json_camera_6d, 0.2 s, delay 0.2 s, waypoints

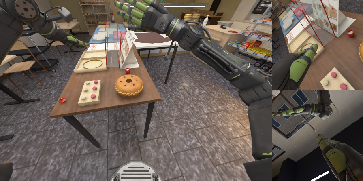R 13 -310 358, -48 -79 38, -82 24 -52, 29, tips 56 103 74, 26 140 101, 5 154 102, -17 145 98, -40 121 88. L -286 -156 439, 0 71 70, 0 70 -71, 28, tips 56 -104 74, 27 -140 101, 4 -154 102, -18 -145 97, -39 -121 88. Base. Camera 478, 0 -71 -70
{"right": {"position": [0.013, -0.310, 0.358], "rotation": [-0.324, 0.558, 0.764, -0.816, 0.243, -0.524], "gripper": 0.029, "thumb": [0.056, 0.103, 0.074], "index": [0.026, 0.140, 0.101], "middle": [0.005, 0.154, 0.102], "ring": [-0.017, 0.145, 0.098], "little": [-0.040, 0.121, 0.088]}, "left": {"position": [-0.286, -0.156, 0.439], "rotation": [1.000, -0.001, 0.000, 0.001, 0.700, -0.715], "gripper": 0.028, "thumb": [0.056, -0.104, 0.074], "index": [0.027, -0.140, 0.101], "middle": [0.004, -0.154, 0.102], "ring": [-0.018, -0.145, 0.097], "little": [-0.039, -0.121, 0.088]}, "base": [0.000, 0.000, 0.000]}

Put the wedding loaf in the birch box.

{"right": {"position": [0.023, -0.315, 0.400], "rotation": [-0.693, 0.718, -0.061, -0.501, -0.541, -0.675], "gripper": 0.029, "thumb": [0.056, 0.105, 0.074], "index": [0.027, 0.142, 0.098], "middle": [0.005, 0.154, 0.102], "ring": [-0.017, 0.145, 0.098], "little": [-0.039, 0.123, 0.086]}, "left": {"position": [-0.286, -0.156, 0.438], "rotation": [1.000, -0.001, 0.000, 0.001, 0.700, -0.714], "gripper": 0.029, "thumb": [0.055, -0.104, 0.075], "index": [0.027, -0.142, 0.098], "middle": [0.004, -0.154, 0.102], "ring": [-0.018, -0.145, 0.097], "little": [-0.039, -0.122, 0.086]}, "base": [0.000, 0.000, 0.000]}
